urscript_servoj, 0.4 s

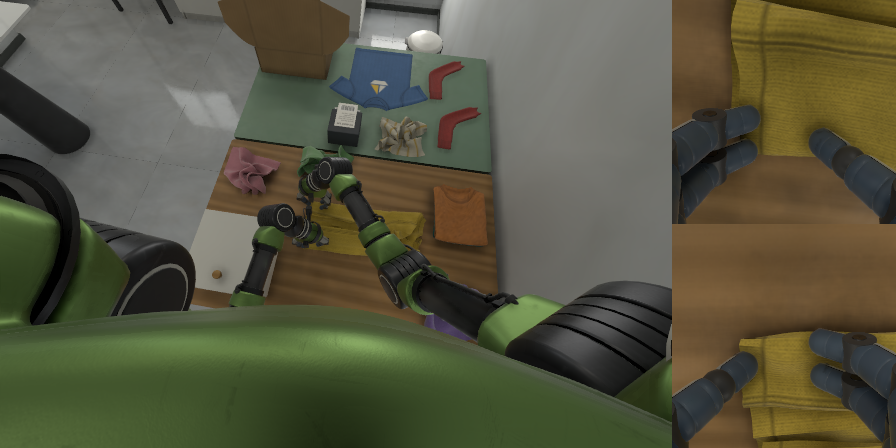R joints -36 18 71 35 -69 116, 475 142 23, 0 0 -100, 6 -100 0, 31, tips 0 -25 146, 12 23 147, -12 23 146. L joints -5 -22 114 39 -84 96, 329 130 19, 4 0 -100, 5 -100 0, 29, tips 0 24 145, 12 -23 146, -12 -23 147. Torso joints 672. Base. Camera 87 10 871, 35 5 -93, 15 -99 0
servoj([-0.6325, 0.3130, 1.2454, 0.6178, -1.2013, 2.0240]) # right
rq_move(193) # right
set_thumb([0.000, -0.025, 0.146]) # right
set_index([0.012, 0.023, 0.147]) # right
set_middle([-0.012, 0.023, 0.146]) # right
servoj([-0.0931, -0.3844, 1.9810, 0.6859, -1.4716, 1.6731]) # left
rq_move(195) # left
set_thumb([0.000, 0.024, 0.145]) # left
set_index([0.012, -0.023, 0.146]) # left
set_middle([-0.012, -0.023, 0.147]) # left
set_torso([0.672])
set_base([0.000, 0.000, 0.0000])

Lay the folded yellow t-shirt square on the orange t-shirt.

servoj([-0.6319, 0.3183, 1.2183, 0.6227, -1.1853, 2.0117]) # right
rq_move(196) # right
set_thumb([0.000, -0.022, 0.146]) # right
set_index([0.012, 0.021, 0.147]) # right
set_middle([-0.012, 0.021, 0.147]) # right
servoj([-0.0895, -0.3821, 1.9704, 0.6873, -1.4688, 1.6658]) # left
rq_move(194) # left
set_thumb([0.000, 0.023, 0.145]) # left
set_index([0.012, -0.022, 0.147]) # left
set_middle([-0.012, -0.021, 0.147]) # left
